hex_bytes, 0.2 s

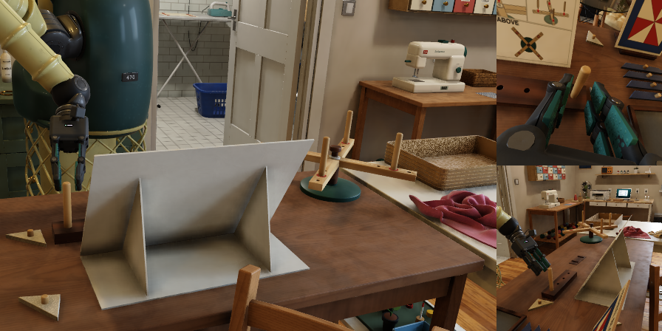R -350 452 1108, 18 63 -76, -97 -1 -24, 29. Camera 567, 3 33 94, 100 -8 0

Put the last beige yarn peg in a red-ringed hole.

82C8088E8800800800BE4
